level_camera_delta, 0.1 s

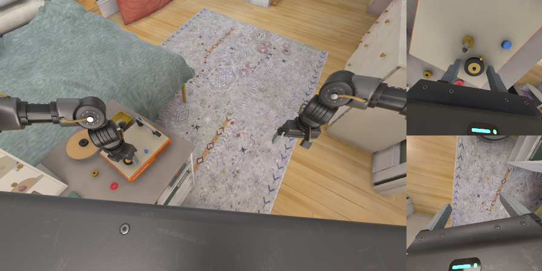R 364 619 337, 1 100 1, -100 1 8, 110. L -301 687 285, 0 100 0, 96 0 -29, 60. Base. Camera 754, 2 86 51, 100 -2 0

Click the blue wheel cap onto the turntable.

R500500500 L501480501499500500472 B500500500
